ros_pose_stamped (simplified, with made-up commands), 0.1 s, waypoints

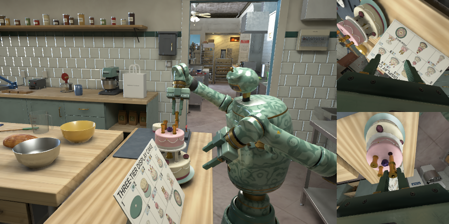R 457 80 338, 7 39 -92, -99 17 0, 22. L 358 433 271, 59 -42 -69, 9 89 -46, 65. Base. Camera 488 1198 637, 1 -97 -26, -100 -1 1
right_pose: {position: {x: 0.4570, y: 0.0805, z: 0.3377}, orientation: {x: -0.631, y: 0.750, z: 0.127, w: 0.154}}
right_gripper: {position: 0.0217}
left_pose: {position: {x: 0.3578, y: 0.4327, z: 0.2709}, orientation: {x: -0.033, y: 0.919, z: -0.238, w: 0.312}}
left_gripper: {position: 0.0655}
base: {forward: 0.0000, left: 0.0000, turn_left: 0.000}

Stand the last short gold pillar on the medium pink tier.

right_pose: {position: {x: 0.4571, y: 0.0794, z: 0.3318}, orientation: {x: -0.633, y: 0.749, z: 0.124, w: 0.150}}
right_gripper: {position: 0.0000}
left_pose: {position: {x: 0.3582, y: 0.4321, z: 0.2711}, orientation: {x: -0.033, y: 0.919, z: -0.237, w: 0.312}}
left_gripper: {position: 0.0652}
base: {forward: 0.0000, left: 0.0004, turn_left: 0.000}
